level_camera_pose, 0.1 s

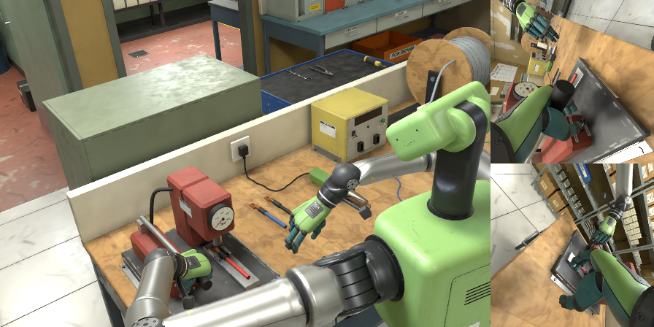R 86 905 1081, -20 94 27, -80 0 -60, 60, tips 15 9 124, 24 84 125, 6 84 125, -10 40 66, -22 39 60. L -211 939 980, -26 89 37, -82 0 -57, 22, tips 15 -28 124, 21 -65 125, 4 -66 125, -12 -66 122, -28 -68 109. Camera 1055, -4 51 86, 100 8 0
R521726520480594527420500440060t500500500i500500500m500500500r500500500l500500500 L447735495474589537418500443022t500500500i500500500m500500500r500500500l500500500

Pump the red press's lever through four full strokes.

R521726520480594527420500440059 L446727495475590535418500443022t500501500
